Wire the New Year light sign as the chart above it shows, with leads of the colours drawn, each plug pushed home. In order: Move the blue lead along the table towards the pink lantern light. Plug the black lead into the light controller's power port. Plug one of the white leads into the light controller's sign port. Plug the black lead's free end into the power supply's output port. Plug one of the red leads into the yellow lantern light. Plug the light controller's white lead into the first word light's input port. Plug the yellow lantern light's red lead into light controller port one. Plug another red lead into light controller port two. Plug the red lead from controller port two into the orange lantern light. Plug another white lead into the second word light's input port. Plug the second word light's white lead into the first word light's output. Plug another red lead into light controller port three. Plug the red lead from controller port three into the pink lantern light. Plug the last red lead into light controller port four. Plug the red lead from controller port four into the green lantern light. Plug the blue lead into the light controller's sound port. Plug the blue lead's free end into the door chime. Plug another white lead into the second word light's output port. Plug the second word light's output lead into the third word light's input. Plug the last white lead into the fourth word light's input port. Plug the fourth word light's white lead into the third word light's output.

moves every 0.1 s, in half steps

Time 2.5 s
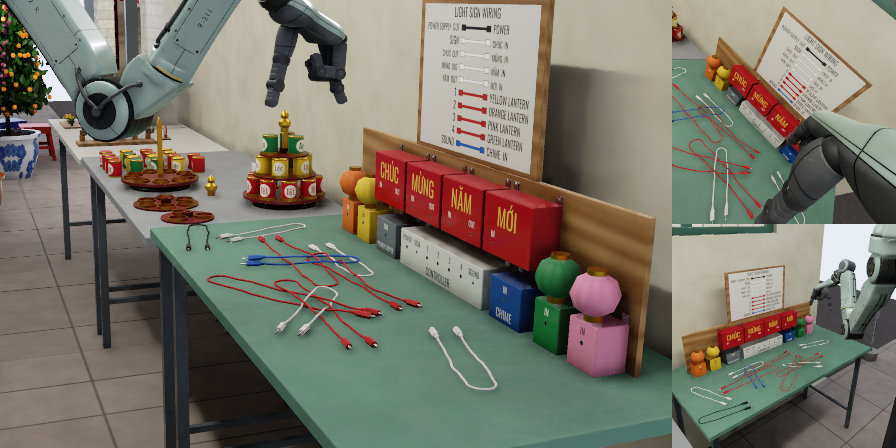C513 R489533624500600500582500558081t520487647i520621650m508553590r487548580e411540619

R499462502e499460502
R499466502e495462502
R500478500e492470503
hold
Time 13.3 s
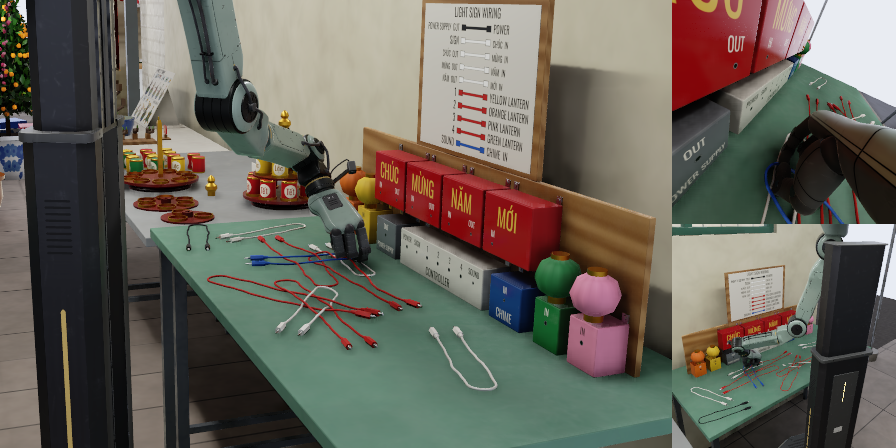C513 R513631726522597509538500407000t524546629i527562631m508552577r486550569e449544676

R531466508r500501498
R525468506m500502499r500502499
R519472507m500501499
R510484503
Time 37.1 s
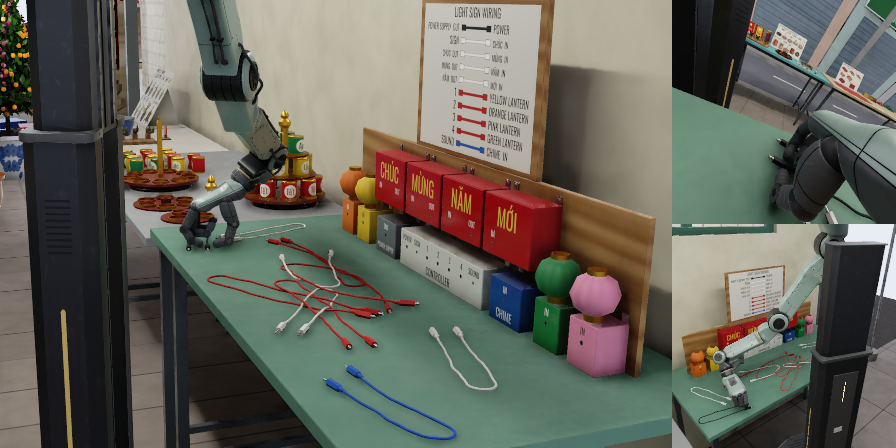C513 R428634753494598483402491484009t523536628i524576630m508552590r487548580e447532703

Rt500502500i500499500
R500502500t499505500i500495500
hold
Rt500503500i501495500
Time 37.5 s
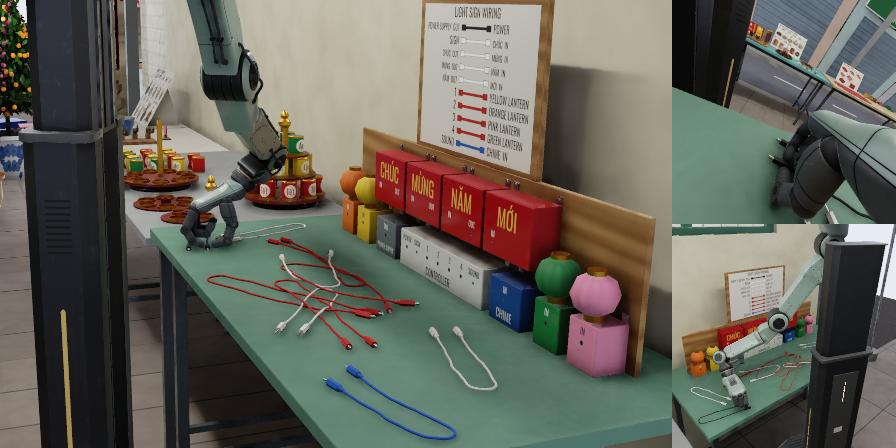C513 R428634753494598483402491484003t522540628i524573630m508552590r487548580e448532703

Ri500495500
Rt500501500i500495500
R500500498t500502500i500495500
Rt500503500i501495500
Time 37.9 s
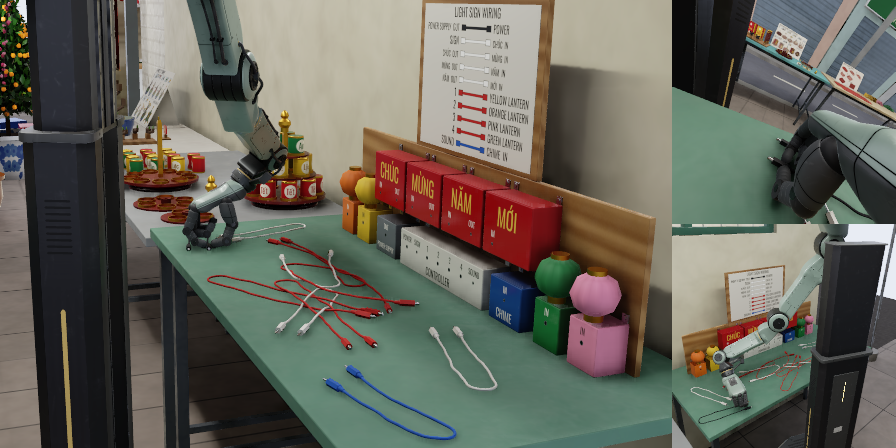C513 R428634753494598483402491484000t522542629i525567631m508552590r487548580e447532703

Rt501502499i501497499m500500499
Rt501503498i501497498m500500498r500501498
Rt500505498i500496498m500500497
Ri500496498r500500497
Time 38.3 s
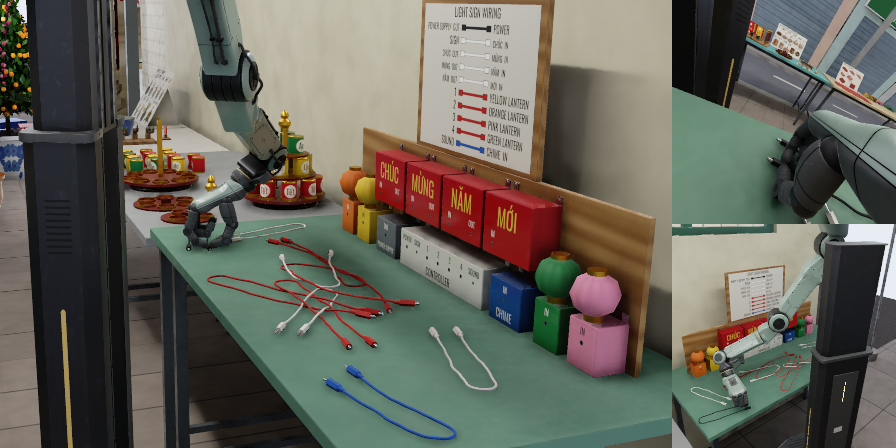C513 R428634753494598483402491484000t523543628i525566631m508552588r486549578e447532703

Rt500504499m500500498r500500498
Rt501504498i501495497m500500498
R500498500
R504480499t501506498i501494497m500500498r500500499
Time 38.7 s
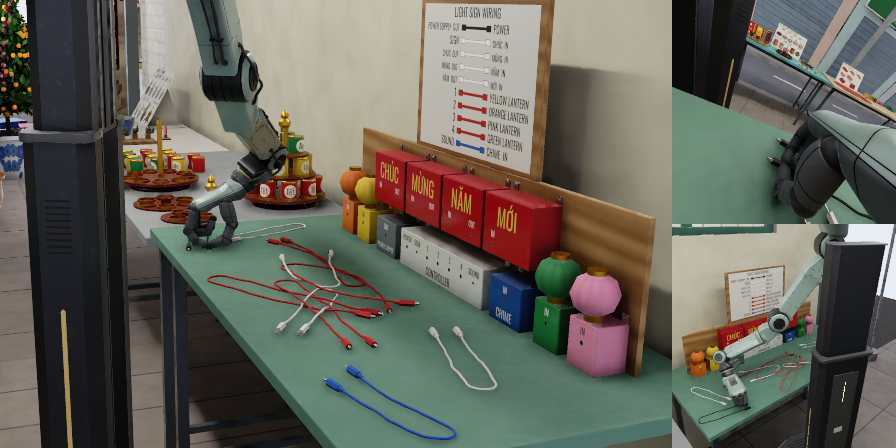C513 R429633753494598483402491484000t523543628i525566631m508552585r486549576e447533703

R508460497
R523454489500510498500t500507497i501493496r500500498
R542460480498520498500t501508497i502492496m500500499
R553468476498530498500
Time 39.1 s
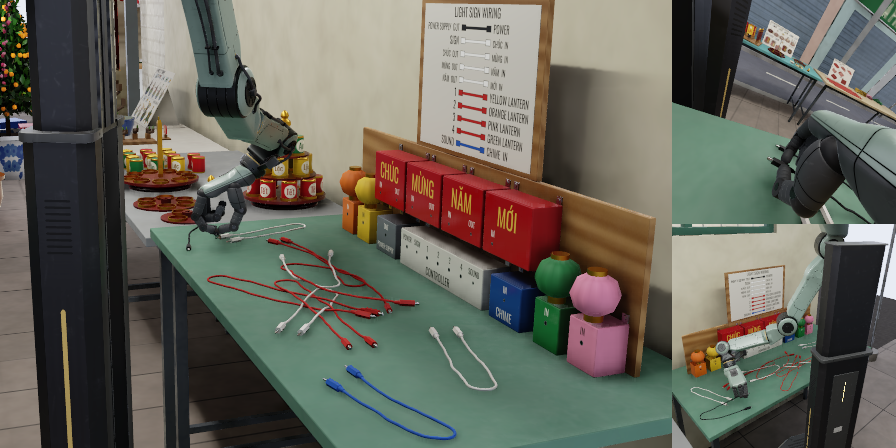C513 R435624750493598484400492495000t523544628i525566631m508552584r487549574e448539691

R559480475499546494500t501509496i502490495m500500498r500501499
R561492475497560492500
R559496473497568492500t501510495i502489493
R555498476497568492500
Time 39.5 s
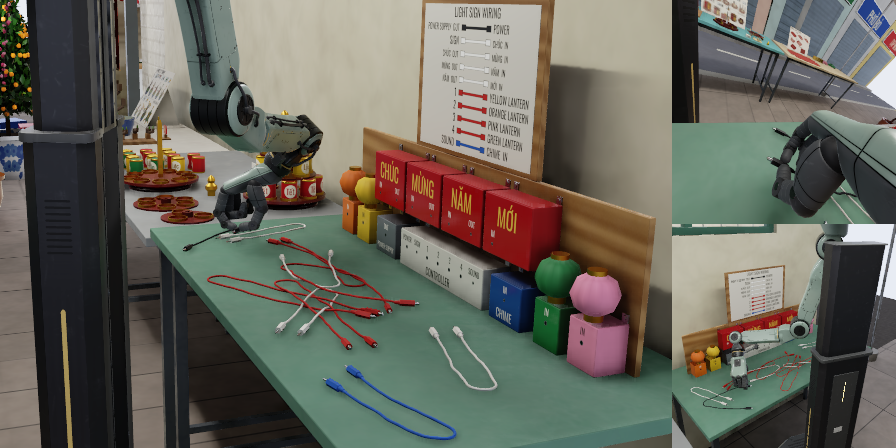C513 R448622745491599486408497539000t523544629i527566631m509552582r486550573e448545673

R551498476495568493500
R549498479493568493500t501512494i500488492m500500499r500500499
R546498481493568495500
R544498481493570495500t501513494i501487492m500501498r500500498
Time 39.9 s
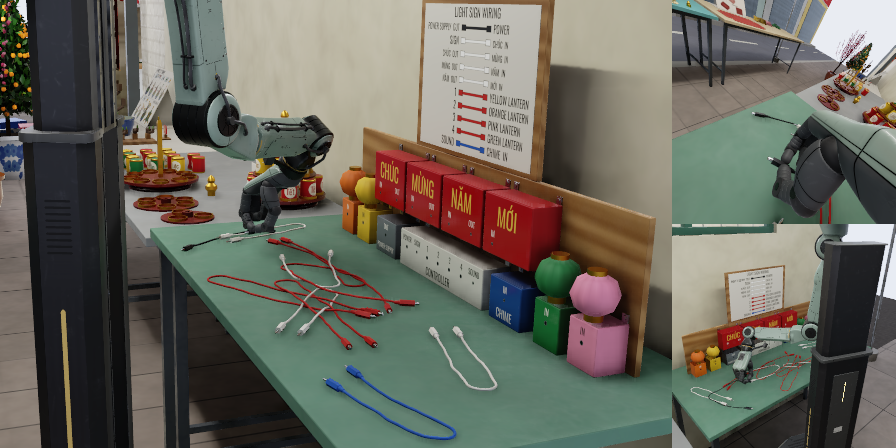C513 R458621740487598486440503580000t522544629i525566631m509552581r487550573e443548658

R543500480493568495500
R543500480493568495500t502514493i503485491
R542498480493568495500
R540498480492568497500t502515492i503484490m500500499r500501499
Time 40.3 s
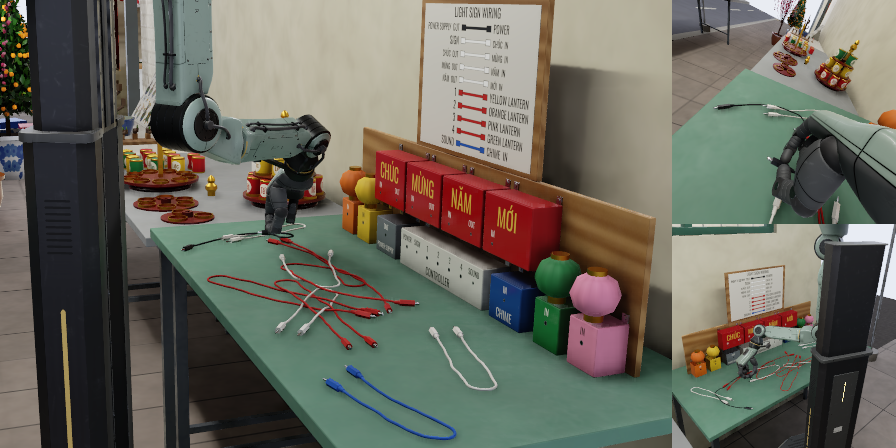C513 R467621736482598488487510599000t523544629i526566632m509553580r487550571e435548647

R540498480492570499500
R540500480492570499500t502516492i503483489
R538500482492568501500
R538498482494568501500t502517491i503482488m500500499r500500499
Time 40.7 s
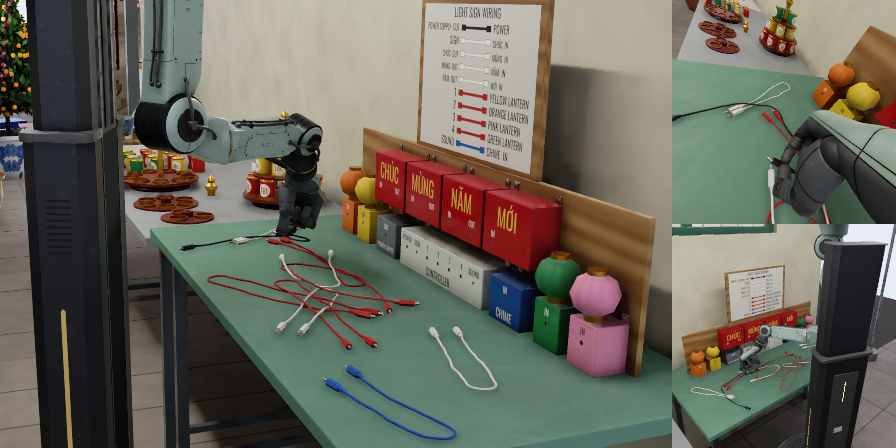C513 R475621732475597493538516591000t522544629i525566632m509553579r486551570e430548640

R538498480494568501500
R536498483494566503500t503518490i504481487m500500499r500500499
R536498483494566503500
R536498483494566503500t502519489i503480486m500500499r500500499
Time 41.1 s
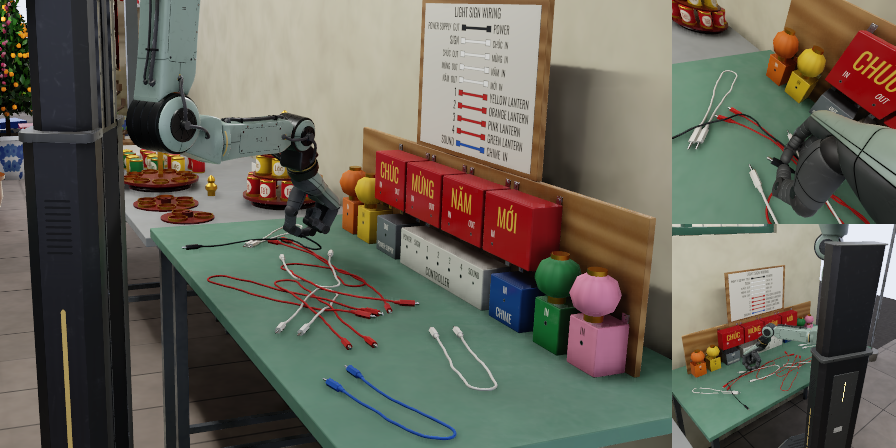C513 R483620728471596503577521561000t523544629i525566632m509553578r487551569e427547637

R536500483495566505500
R536500483497566507500t503520488i504479485m500500499r500501499
R538498480497568507500
R538498480499570506500
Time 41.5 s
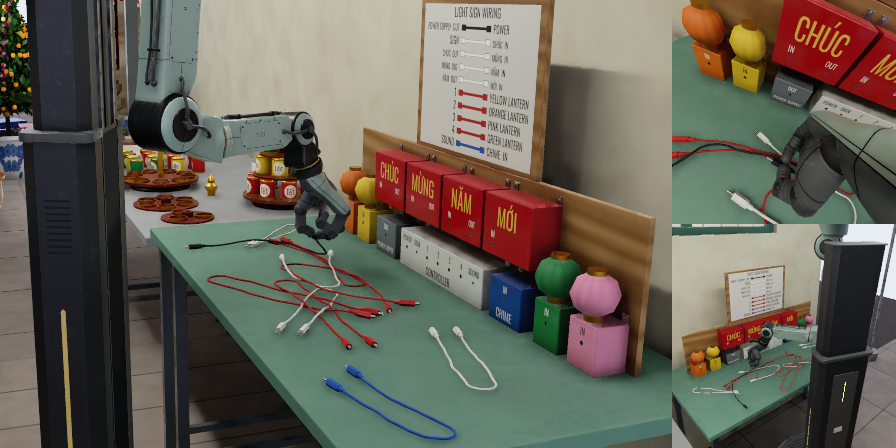C513 R491620725470594517595527516000t523544629i525566632m509553577r486552568e428547637

R540498482499570506500t503521488i504479484m500501499r500500499
R540498482499568506500
R540498482501568506500
R542498482501568506500
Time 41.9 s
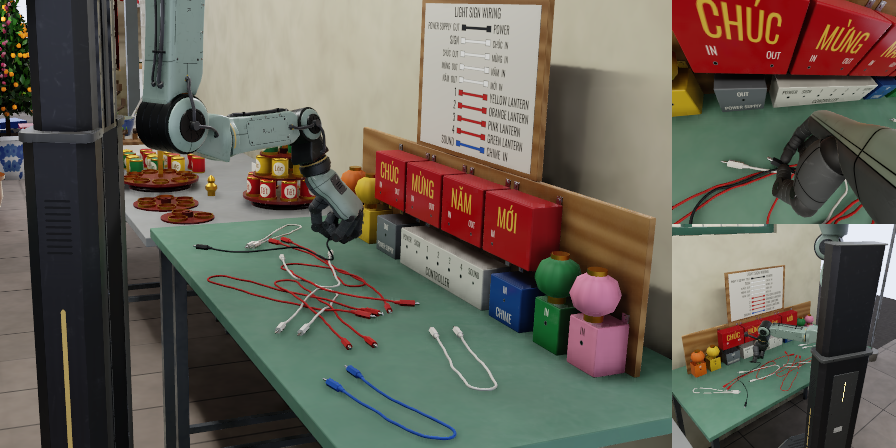C513 R499619721478592532589533467000t523544629i525566632m509554576r487552567e430548641

R545498479503568506500
R547498479503568506500
R552500480503568506500
R556502484505568503500
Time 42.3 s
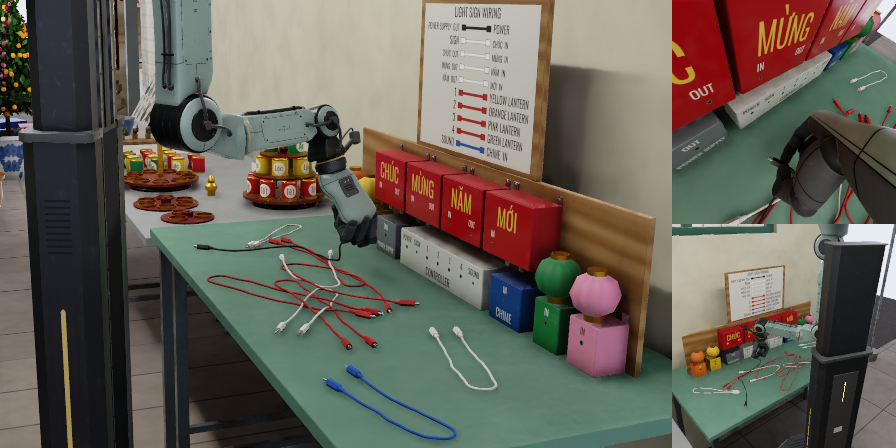C513 R511619717493590543559538429000t523544629i525566632m509554576r487552567e435548647

R565510490504562501500
R573518499504550501500
R564520507502530502500
R548518511
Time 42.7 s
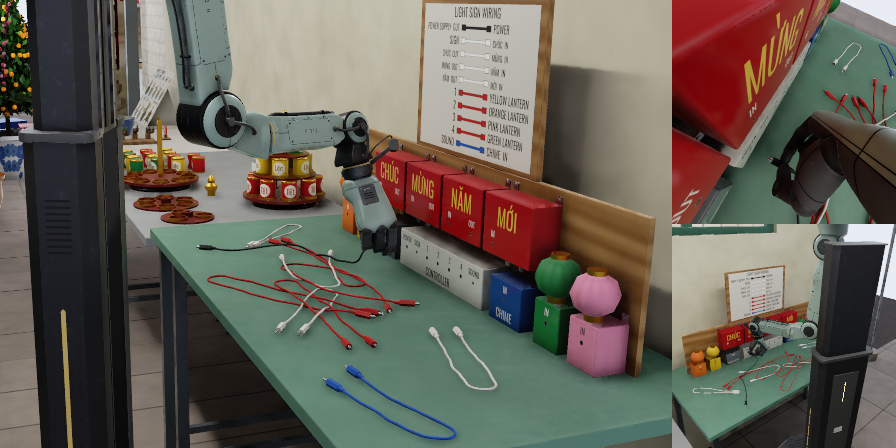C513 R526623718506589546534541415000t523544629i525566632m509554576r487552567e445548657

R525510508
hold
hold
R500500498
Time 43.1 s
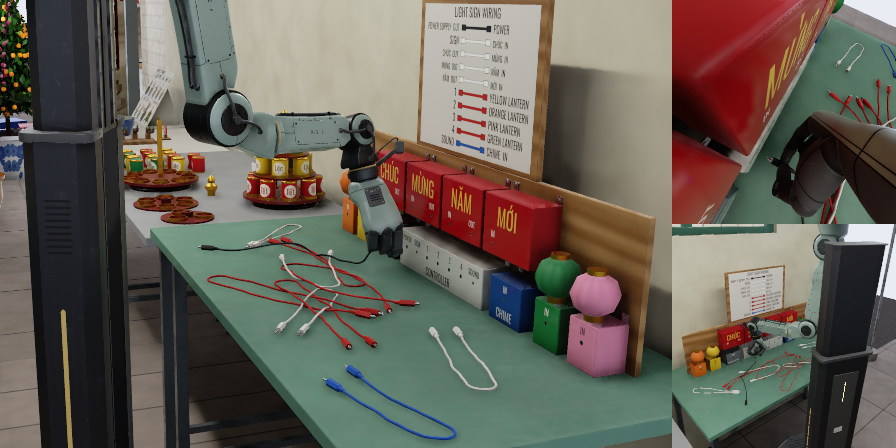C513 R528624718506589545534541415000t523544629i525566632m509554576r487552567e448547659

hold
hold
hold
hold
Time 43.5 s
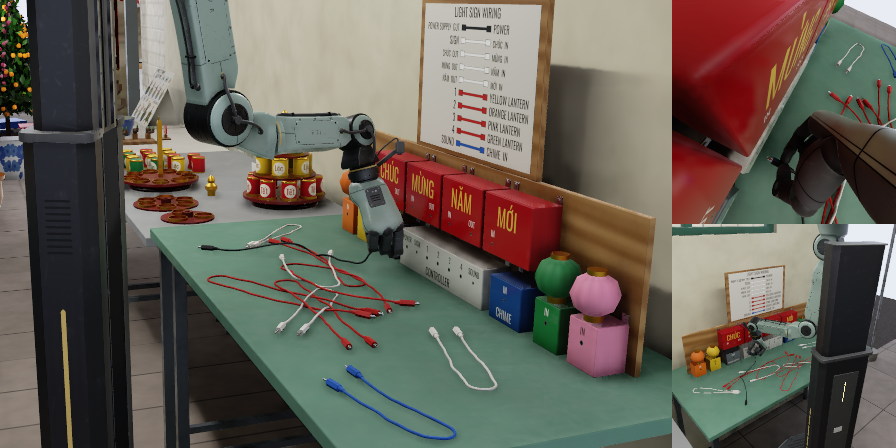C513 R528624718506589545534541415000t523544629i525566632m509554576r487552567e448547659

R511500506
R522502511
R520502509
R513500504
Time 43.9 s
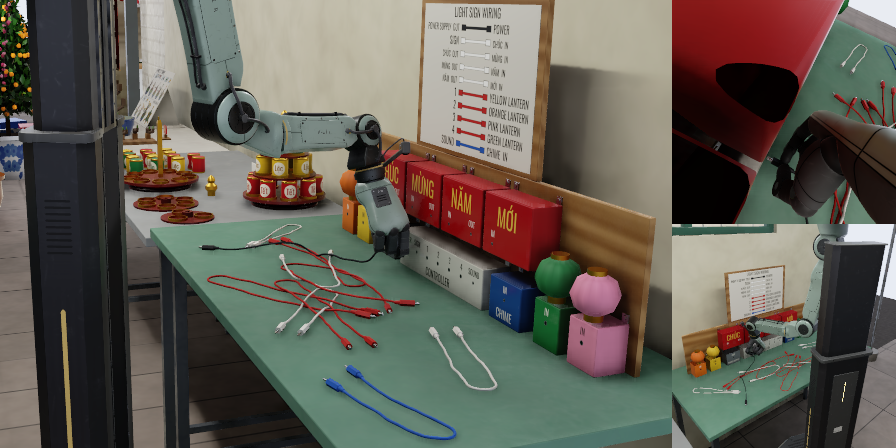C513 R531624720506589545534541415000t523544629i525566632m509554576r487552567e450547662

R507498503
R505498503
hold
hold
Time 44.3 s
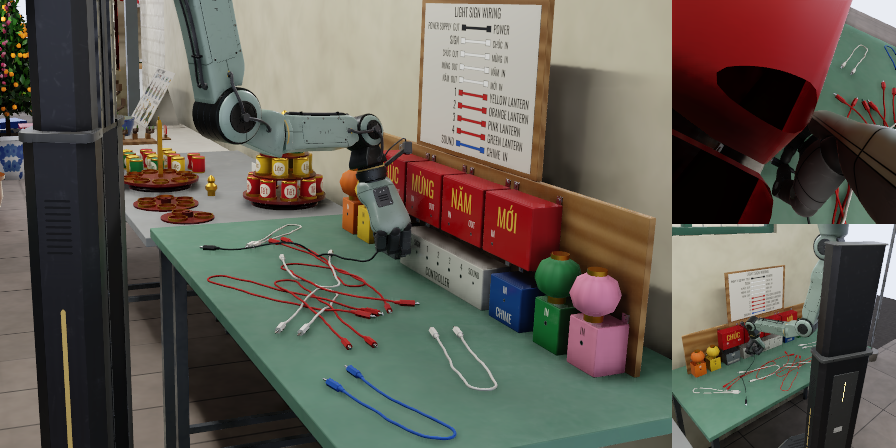C513 R532624720506589545534541415000t523544629i525566632m509554576r487552567e451547662

hold
hold
R496498499
R491498495
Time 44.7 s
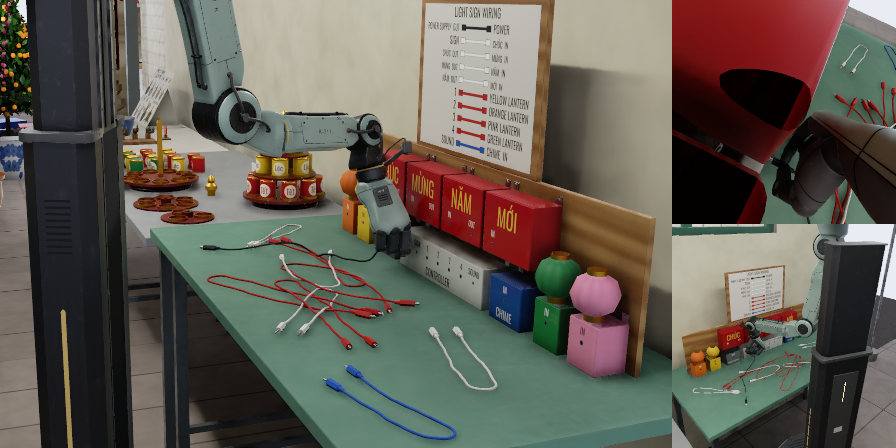C513 R531624720506589545534541415000t523544629i525566632m509554576r487552567e451547662

R492496497
R496496501
R502498502m500500499
R506498501i504478483
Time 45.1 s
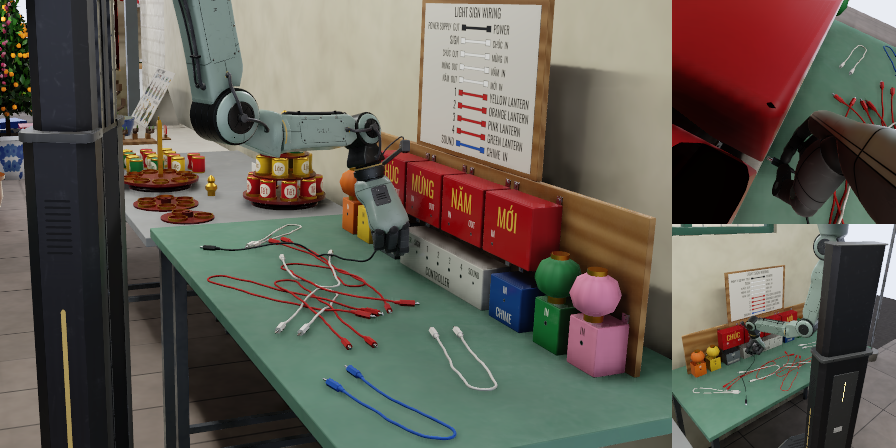C513 R531623720506589545534541415000t523544629i525566632m509554576r487552567e450547662

R508500503
R507500503
hold
hold
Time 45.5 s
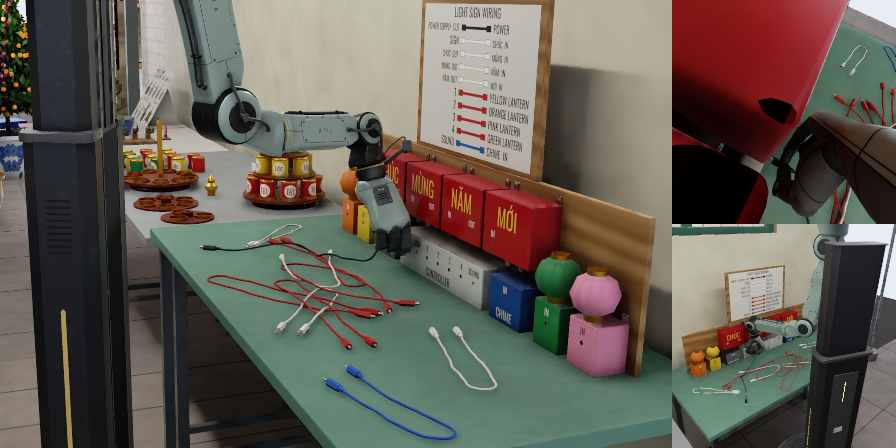C513 R532623720506589545534541415000t523544629i525566632m509554575r487552567e451547662

hold
R498500500
R493500497
R493506495
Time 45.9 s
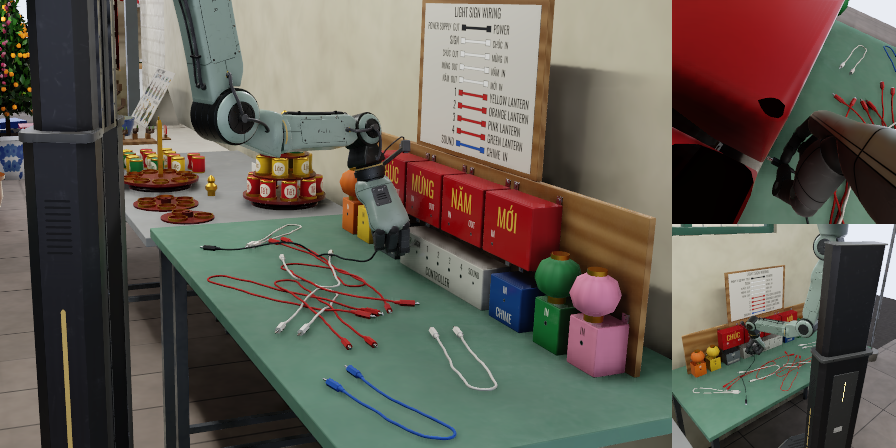C513 R531623720506589545534541415000t523544629i525566632m509554575r487552567e450547662

R497510496
R502506500
R507502503
R509500505
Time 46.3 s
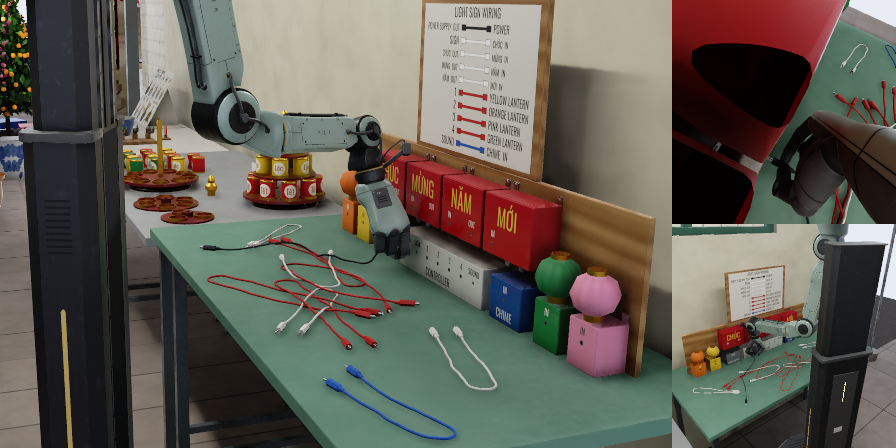C513 R532625720506589545534541415000t523544629i525566632m509554575r487552567e451547662

R508500503
hold
hold
R504498501
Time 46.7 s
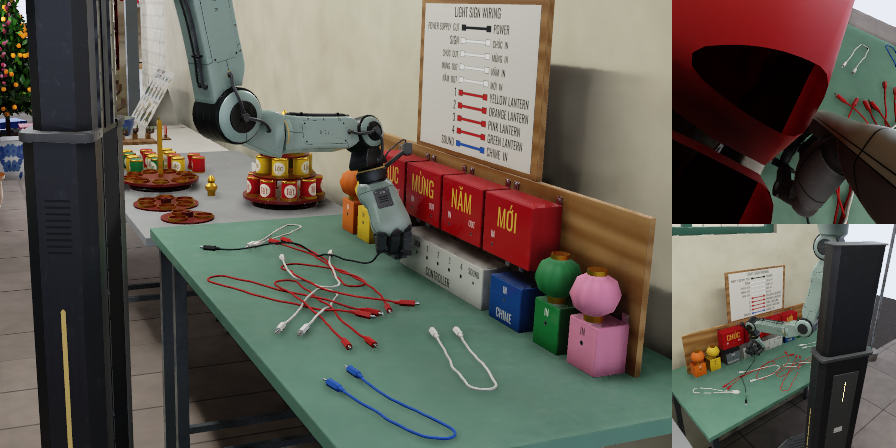C513 R532625720506589545534541415000t522544629i525566632m509554575r487552567e451546662

R506496501t504520489
R508496503
R511496504
R511496506
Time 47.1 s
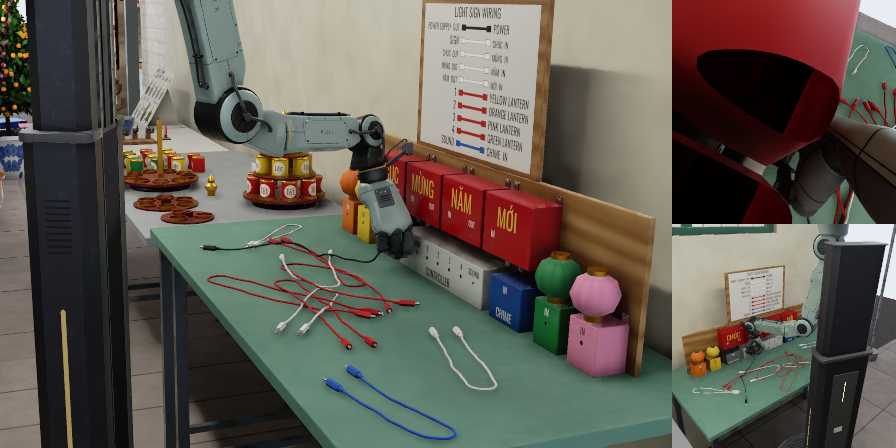C513 R533624720506589545534541415000t522544629i525566632m509554575r487552567e452546663

R513494506
R515492508
R517494508
R518496510
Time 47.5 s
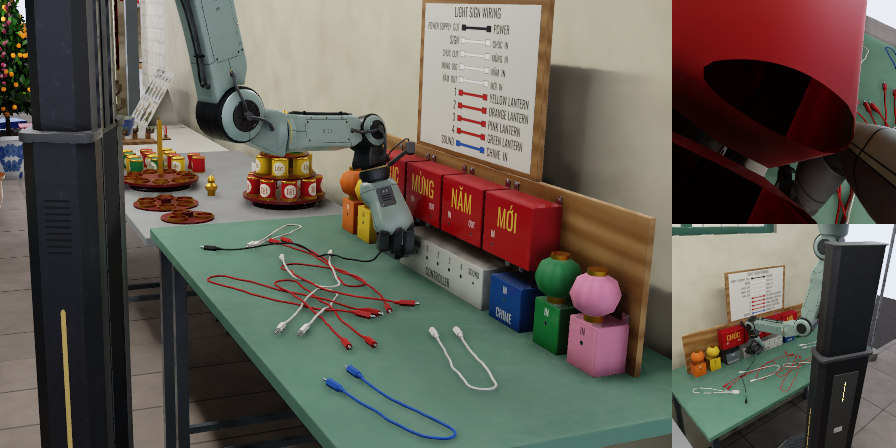C513 R533624721506589545534541415000t521545629i525566632m509554575r487552567e453546663

R518498512
R518494510
R513492504
R513494506
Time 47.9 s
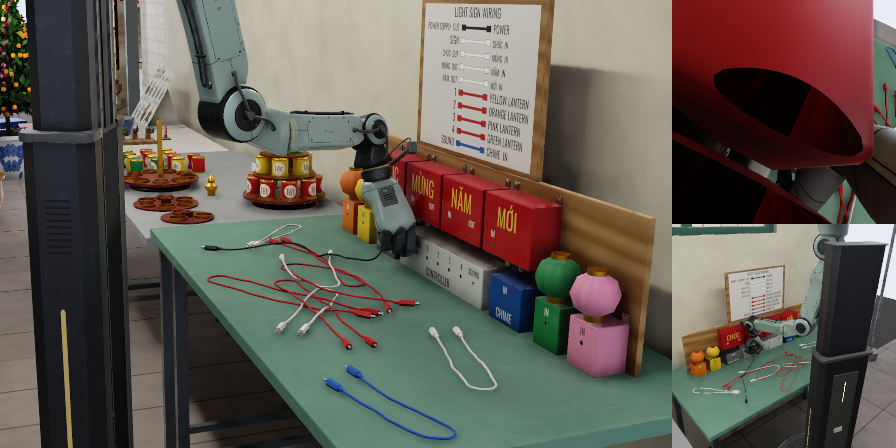C513 R534624721506589545534541415000t521544629i525566632m509554575r487552567e453546664

R511496506
hold
hold
R507498503
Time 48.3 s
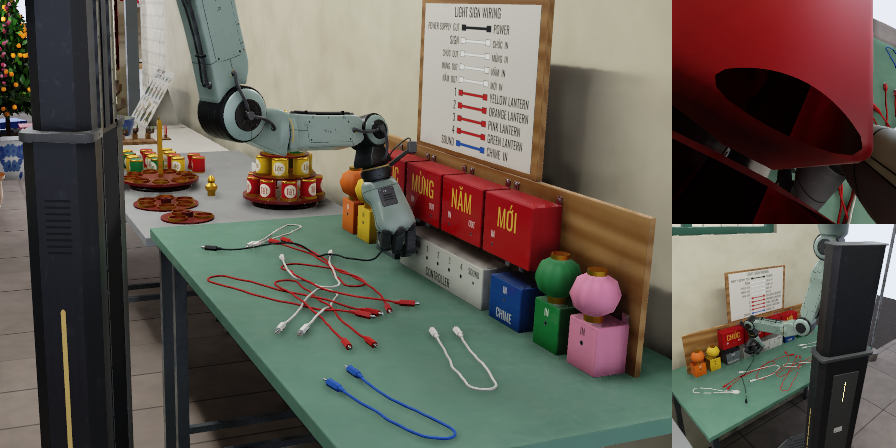C513 R534624721506589545534541415000t521544629i525566632m509554575r487552567e453546664

R500500500
R494500499
R489502496
hold
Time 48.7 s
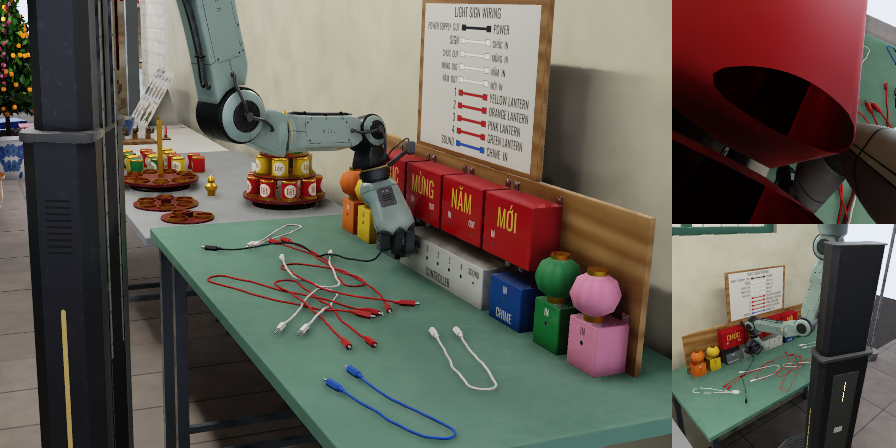C513 R534624721506589546534541415000t523544629i525566632m509554575r487552567e452546663

hold
R493500495
hold
Rt503515492i503482487
Rt501505498i501494496
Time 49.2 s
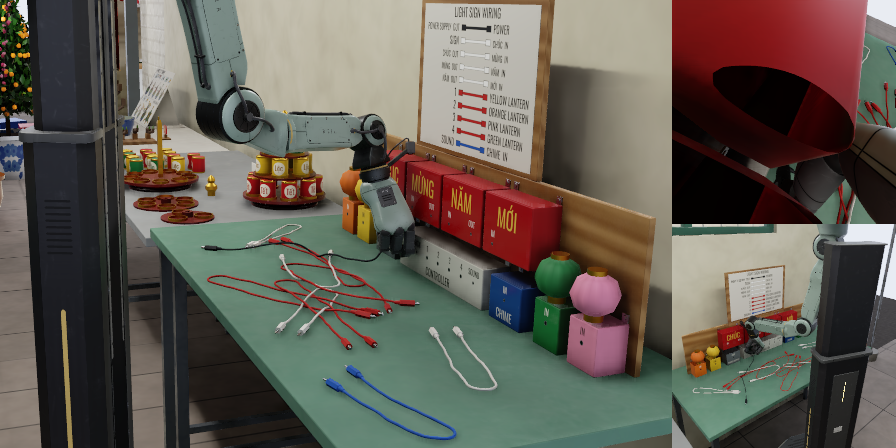C513 R534624721506589545534541415000t523544629i525566632m509554575r487552567e452546663

R493500497t500499500i500501500
hold
Rt499499500i500501500
Rt500499500i500501500
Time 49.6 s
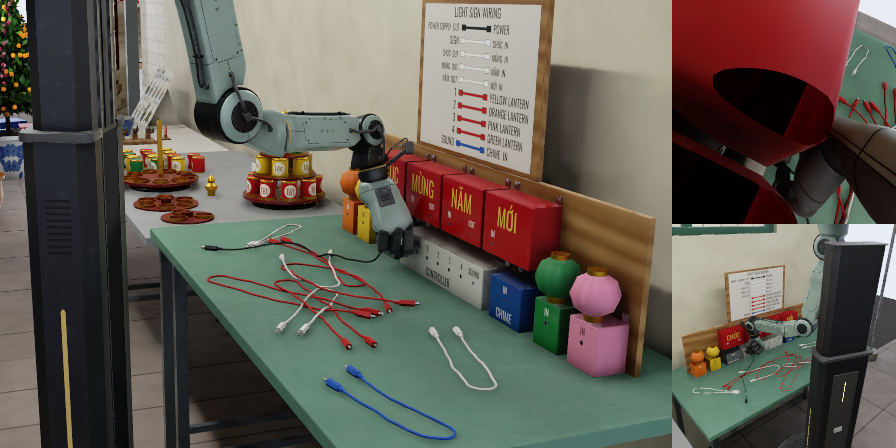C513 R533624720506589545534541415000t523543629i526567632m509554575r487552567e452546663

R500500500t500497500i500503500
R492488497t500492500i499509499m500499504r500499503
R483476492t499492500i498509499m500498508r500499506
R474466490t499496500m500498509r500499506
